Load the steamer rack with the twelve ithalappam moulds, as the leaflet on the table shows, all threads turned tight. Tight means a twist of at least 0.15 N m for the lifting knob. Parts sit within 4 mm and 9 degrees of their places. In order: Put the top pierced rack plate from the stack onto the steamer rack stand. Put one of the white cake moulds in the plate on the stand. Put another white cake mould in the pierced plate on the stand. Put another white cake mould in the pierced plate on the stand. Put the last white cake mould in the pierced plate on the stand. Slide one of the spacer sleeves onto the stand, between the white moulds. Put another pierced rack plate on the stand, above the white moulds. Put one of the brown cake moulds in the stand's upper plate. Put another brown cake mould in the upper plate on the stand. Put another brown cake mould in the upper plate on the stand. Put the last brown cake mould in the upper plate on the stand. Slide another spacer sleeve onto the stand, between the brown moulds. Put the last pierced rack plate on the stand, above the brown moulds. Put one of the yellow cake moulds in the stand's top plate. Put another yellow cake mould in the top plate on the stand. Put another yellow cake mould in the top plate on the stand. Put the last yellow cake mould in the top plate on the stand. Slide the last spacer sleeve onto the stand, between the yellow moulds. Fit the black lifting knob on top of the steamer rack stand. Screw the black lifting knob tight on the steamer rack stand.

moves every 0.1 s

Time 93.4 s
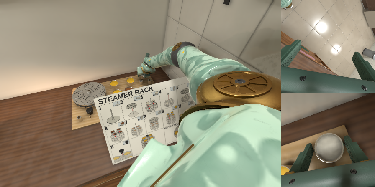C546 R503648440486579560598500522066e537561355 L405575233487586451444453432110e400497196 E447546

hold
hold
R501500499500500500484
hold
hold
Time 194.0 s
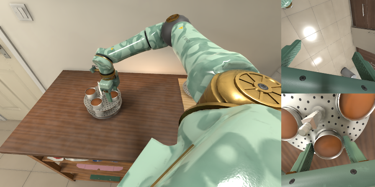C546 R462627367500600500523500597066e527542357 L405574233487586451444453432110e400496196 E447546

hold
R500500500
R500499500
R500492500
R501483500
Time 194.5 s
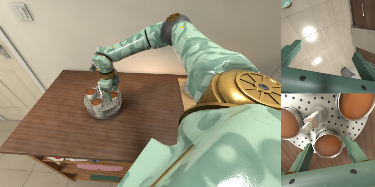C546 R462625367500600500523500597066e527541357 L405574233487586451444453432110e400496196 E447546

R505475504500503502500
R509472509501508503500
R514483516502513505500
R519497521502516506500
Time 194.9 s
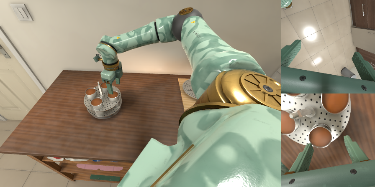C546 R466617372495600502536500593066e535537357 L405574233487586451444453432110e400496196 E447546

R521506523503517507500
R521509524504517507500
R521509524504517507500
R522509524505518506500
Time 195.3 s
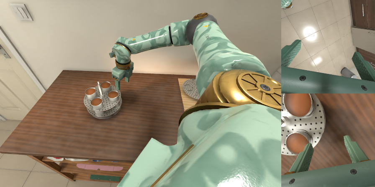C546 R475620382486599510558500582066e546541356 L405574233487586451444453432110e400496196 E447546

R522509524506518506500
R522510524506518506472
R521509524506517506500
R521509524506517505500
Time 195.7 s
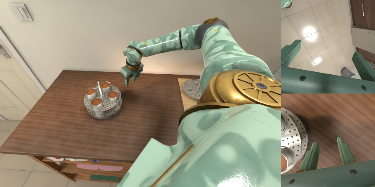C546 R484624393482596522577500564038e555543355 L405574233487586451444453432110e400496196 E447546

R522509524507518504500
R522509525507518504500
R522509525507518504500
R522508524508517504500
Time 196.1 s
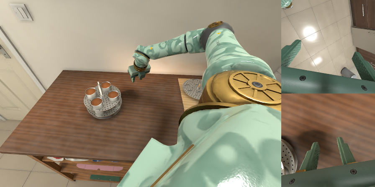C546 R493629403484592535591500542038e559545353 L405574233487586451444453432110e400496196 E447546

R522508524508517503500
R522508524508518502500e499501500
R522508525508518502500e495502502
R522508525509518501500
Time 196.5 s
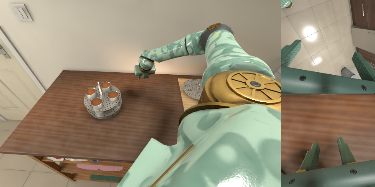C546 R502632414491587548599500517038e559546353 L405574233487586451444453432110e400496196 E447546

R523509524509518500500
R522508523508517500500
R521507522508516500500
R519506519507514500500
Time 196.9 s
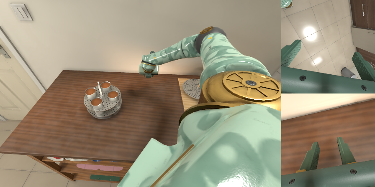C546 R511636424504581558600500493038e556549354 L405574233487586451444453432110e400496196 E447546

R514505514505511499500
R509503510504508499500
R504501505
hold
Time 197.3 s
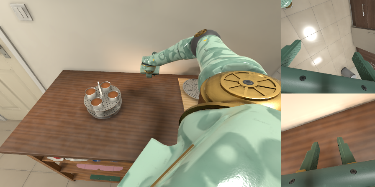C546 R514637427510579561599500483038e553551355 L405574233487586451444453432110e400496196 E447546

hold
hold
B496497496
B488491489
B479485481
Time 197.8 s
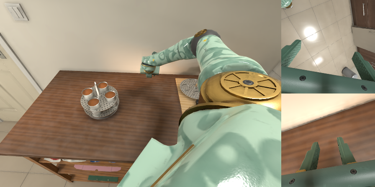C546 R515637427511579561599499484038e552551355 L406575233487586451444453432110e400496195 E447546

B472481475
B469478472
B469477472
B471479474
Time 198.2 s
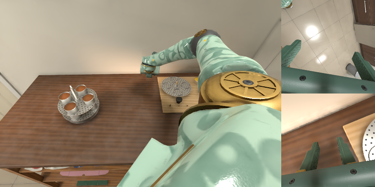C546 R514637427510579561599500484038e549551355 L405574233487586451444453432110e398496195 E447546

B475483478
B483488484
B491493492
B494495495
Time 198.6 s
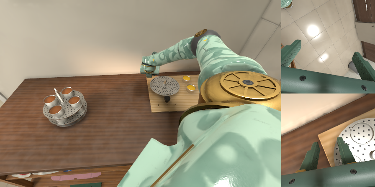C546 R514637427510579561599500484038e552551355 L405574233487586451444452432110e399496196 E447546

B491491491
B484484483
B478478477
B474475473
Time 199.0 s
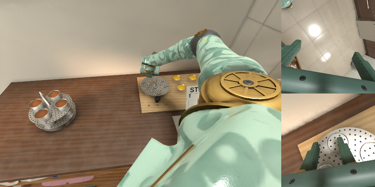C546 R514637427510579561599500484038e553551355 L405574233487586451444453432110e400496196 E447546

B473474472
B474475474
B478479478
B483484483
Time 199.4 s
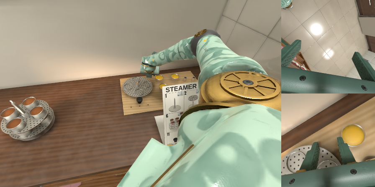C546 R514638427510579561599500484038e550551355 L405574233487586451444453432110e398496195 E447546

B490490490
B495495495
B494493493
B489486487
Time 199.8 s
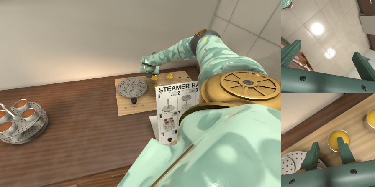C546 R515637427510579561599500484038e554551355 L406575233487586451444453432110e401496196 E447546

B484479481
B480474476
B477471474
B477472474
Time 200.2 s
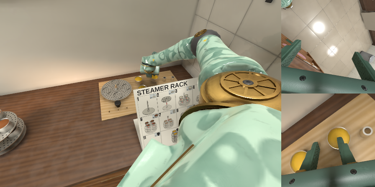C546 R514638427510579561599500484038e552551354 L405574233487586451444453432110e400496196 E447546

B479474476
B483478480
B488484486
B494492493
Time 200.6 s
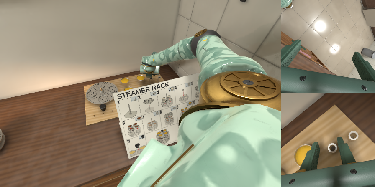C546 R514638427510579561599500484038e552551354 L405574233487586451444452432110e399496196 E447546

hold
hold
hold
hold
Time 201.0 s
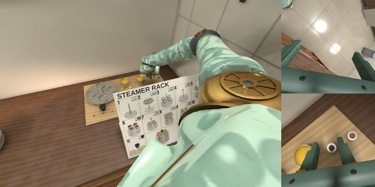C546 R514637427510579561599500484038e553551355 L405574233487586451444453432110e400496196 E447546

hold
hold
hold
hold
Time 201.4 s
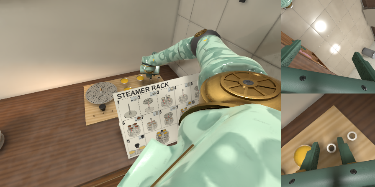C546 R514637427510579561599500484038e553551355 L405574233487586451444453432110e400496196 E447546

hold
R502505500
R502510500
R502516500500501500500
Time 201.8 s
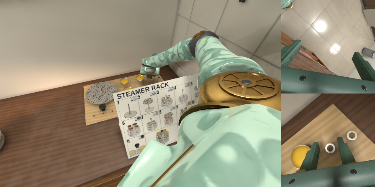C546 R515640427510579561599500483038e552552355 L405574233487586451444453432110e400496196 E447546

R501518500
R501518500
R500514499
R500508499
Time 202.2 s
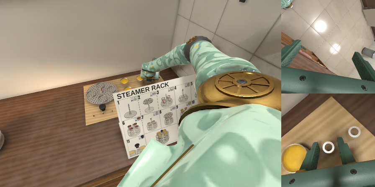C546 R515648427511579561598500483038e548556355 L405574233487586451444453432110e400496196 E447546

hold
hold
hold
R500499500500500500476
hold
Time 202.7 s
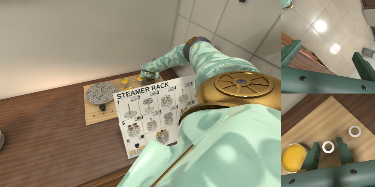C546 R515648427511579561598500483022e548557355 L405574233487586451444453432110e400496196 E447546

hold
hold
R501496500
R501488500
R496479496500497500490
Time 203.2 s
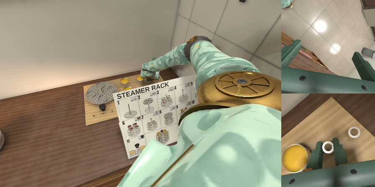C546 R515646427511579561599500483022e549556355 L405574233487586451444453432110e400496196 E447546

R488473490500493500500
R479471483500489500500
R472472478500485501500
R468474475499482501500
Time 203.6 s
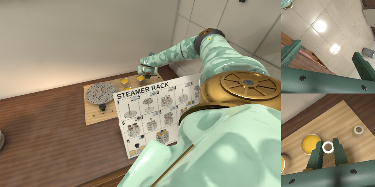C546 R509636422503579562600500495021e556550354 L405574233487586451444453432110e400496196 E447546

R466476473499481500500
R465478473500481500500
R465479473500481500500
R465479473499481501500e502492500
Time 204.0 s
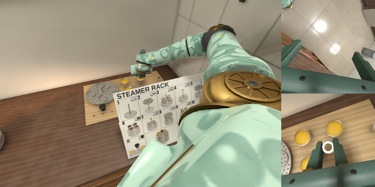C546 R493624410484579560597500525021e561547353 L405574233487586451444453432110e400496196 E447546

R466479473499481500500
R466478473500481500500
R466479472500481500500
R466479472499481501500
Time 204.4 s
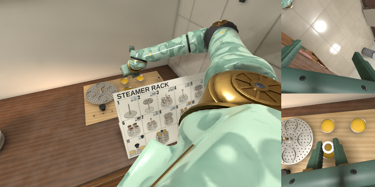C546 R479615398469579553586500550021e561544353 L405574233487586451444453432110e400496196 E447546

R466479472499481501500
R466478473499481501500
R466479473500481500500
R466479472500481500500e489492504
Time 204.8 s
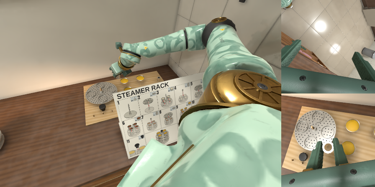C546 R465607387455579543569501572021e558542354 L405574233487586451444453432110e400496196 E447546

R467478472500481501500e486490504
R468479474500482501500
R472482476499484500500
R477485480499487500500
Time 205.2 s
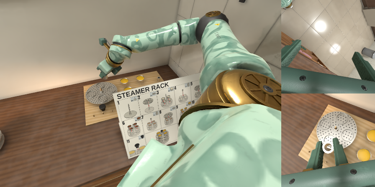C546 R451598376446578530549501587021e552539355 L405574233487586451444453432110e400496196 E447546

R483488486500490500500
R490492492500494501500
R496496496
hold
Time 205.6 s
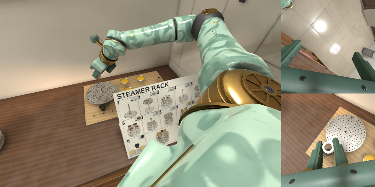C546 R446595372443578524540501592021e549538356 L405574233487586451444453432110e400496196 E447546

hold
hold
B501502502
B506508507
B512516515
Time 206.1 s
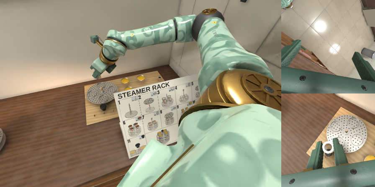C546 R446595372442578524540502592021e548538355 L405574233487586451444452432110e399496196 E447546

B517523522
R496500498 B521529526
B523531528
B522531528
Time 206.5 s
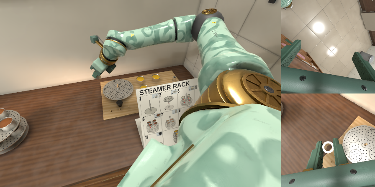C546 R446595372442578524540501592021e546538356 L405574233487586451444453432110e398496194 E447546

B519527525
B515521519
B510513512
B505506506
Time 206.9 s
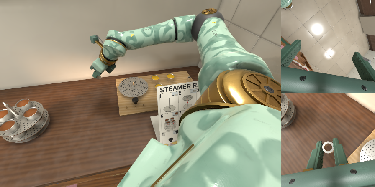C546 R447595372443578524540501592021e550538356 L405575233487586451444453432110e401496196 E447546

B505506505
B510510510
B516516516
B520521521
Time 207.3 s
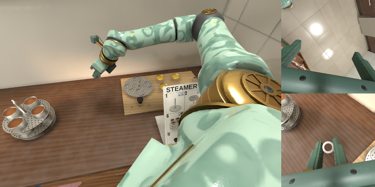C546 R446595372442578524540502592021e546538356 L405574233487586451444452432110e397496195 E447546

B523524524
B524525525
B523525524
B520522521
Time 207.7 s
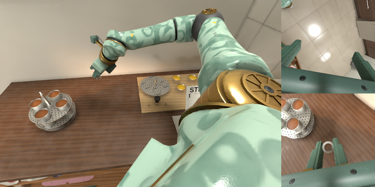C546 R446595372443578524540501592021e546538356 L405574233487586451444453432110e398496195 E447546

B517518517
B512512512
B506506506
B504503504
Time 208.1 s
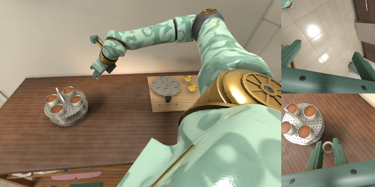C546 R447595372443578524540501592021e550538356 L405575233487586451444453432110e401496196 E447546

B507505507
B513510512
B518514516
B522517520
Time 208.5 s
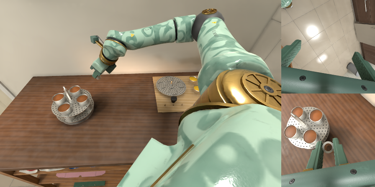C546 R446595372442578524540501592021e549538356 L405574233487586451444453432110e400496196 E447546

B524518522
B524519523
B524519522
B522517520
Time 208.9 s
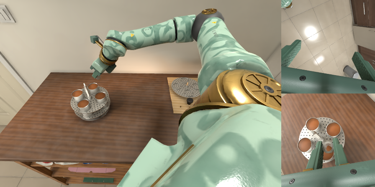C546 R446595372442578524540501592021e549538356 L405574233487586451444453432110e400496196 E447546

B518514517
B514510513
B508506507
hold
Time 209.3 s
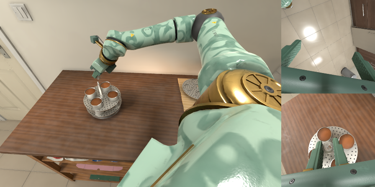C546 R447595372443578524540501592021e550538356 L405574233487586451444453432110e400496196 E447546

hold
hold
hold
hold
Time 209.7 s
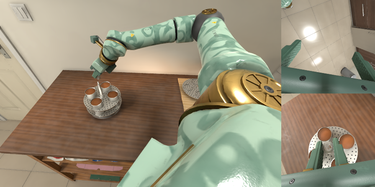C546 R446595372442578524540501592021e549538356 L405574233487586451444453432110e400496196 E447546

R498505499
R496510498
R495513498
R496514498
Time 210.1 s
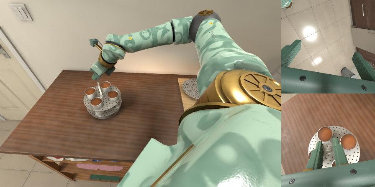C546 R445599371443578524540501592021e547539356 L405574233487586451444453432110e400496196 E447546

R498514499
R500514500
R501514500
R501516499
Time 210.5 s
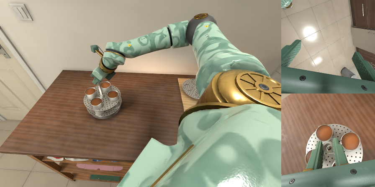C546 R444605371443578524540501592021e546541357 L405574233487586451444453432110e400496196 E447546

R500520499
R500526499
R500528500
R501528500
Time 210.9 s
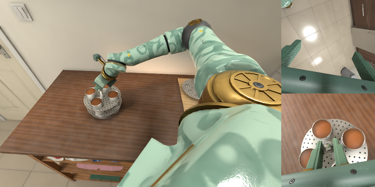C546 R444614371443578524540502592021e543545357 L405574233487586451444453432110e400496196 E447546

R501522500
R500515499e495505500
R500507499e497501500
R501502499e499500500
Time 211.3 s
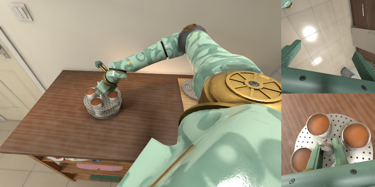C546 R444623371442578524540501592021e542548357 L405574233487586451444453432110e400496196 E447546

Re500500500
hold
R500500500500500500500
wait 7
R500500500500500500515
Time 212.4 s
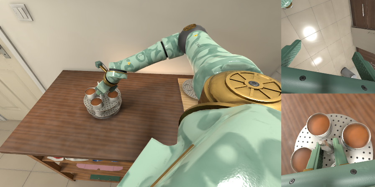C546 R444623371442578524540501592021e542548357 L405575233487586451444453432110e400496196 E447546

hold
hold
R504497497
R511495494
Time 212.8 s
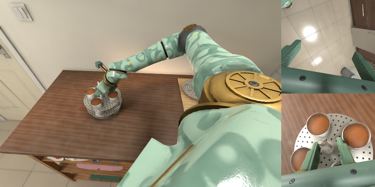C546 R445623371442578524540501592036e542548357 L405575233487586451444453432110e400496196 E447546

R522490491
R531486489
R538488499500498500500
R541496517499496499500
